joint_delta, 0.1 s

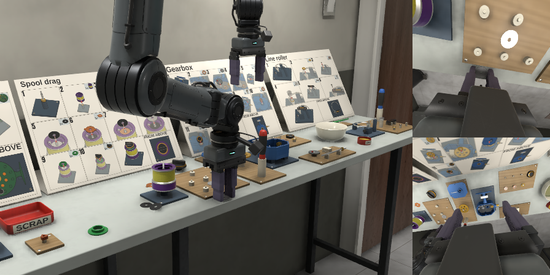R joints 84 62 -110 115 -68 -13 141, 379 -320 1033, 0 0 -100, 0 -100 0, 94. L joints -3 14 -66 92 -16 -78 83, 158 -21 812, 0 0 -100, 0 -100 0, 27. Torso joints 618. Camera -637 734 1254, 72 -64 -27, -66 -75 0

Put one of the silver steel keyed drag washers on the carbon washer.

L495502507517494487495496
